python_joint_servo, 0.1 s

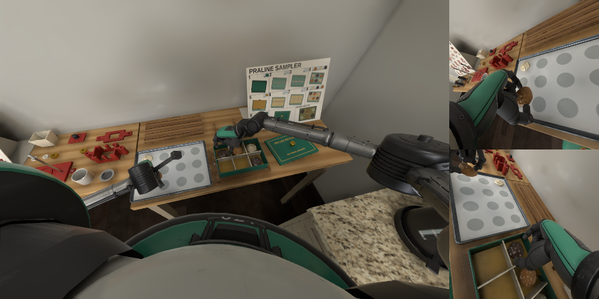R joints 63 25 -92 84 78 -37 -5, 434 69 75, -12 8 -99, 44 90 2, 32, tips 15 14 125, 15 77 126, 6 44 71, -10 40 64, -22 39 58. L joints -24 57 -22 136 -2 -91 102, 269 305 68, -1 1 -100, -61 -79 0, 25, tips 16 -19 106, 16 -74 107, 6 -44 67, -10 -41 59, -22 -41 54. Torso joints 423. Base. Head 8 56. Camera 73 10 611, 55 8 -83, 14 -99 0
right.servo_j([1.099, 0.428, -1.600, 1.466, 1.359, -0.647, -0.085])
right.gripper.move(0.032)
right.move_thumb(0.015, 0.014, 0.125)
right.move_index(0.015, 0.077, 0.126)
right.move_middle(0.006, 0.044, 0.071)
right.move_ring(-0.010, 0.040, 0.064)
right.move_little(-0.022, 0.039, 0.058)
left.servo_j([-0.418, 1.002, -0.387, 2.368, -0.039, -1.597, 1.785])
left.gripper.move(0.025)
left.move_thumb(0.016, -0.019, 0.106)
left.move_index(0.016, -0.074, 0.107)
left.move_middle(0.006, -0.044, 0.067)
left.move_ring(-0.010, -0.041, 0.059)
left.move_little(-0.022, -0.041, 0.054)
torso.move(0.423)
base.move(0.000, 0.000, 0.000)
head.move(0.139, 0.971)

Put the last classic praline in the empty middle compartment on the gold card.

right.servo_j([1.145, 0.499, -1.592, 1.547, 1.368, -0.688, -0.071])
right.move_thumb(0.015, 0.015, 0.125)
right.move_index(0.015, 0.078, 0.126)
right.move_middle(0.006, 0.044, 0.073)
right.move_little(-0.021, 0.039, 0.058)
left.servo_j([-0.320, 0.975, -0.464, 2.392, -0.048, -1.582, 1.654])
left.gripper.move(0.021)
left.move_thumb(0.016, -0.022, 0.106)
left.move_index(0.017, -0.071, 0.107)
left.move_ring(-0.011, -0.042, 0.059)
left.move_little(-0.021, -0.040, 0.054)
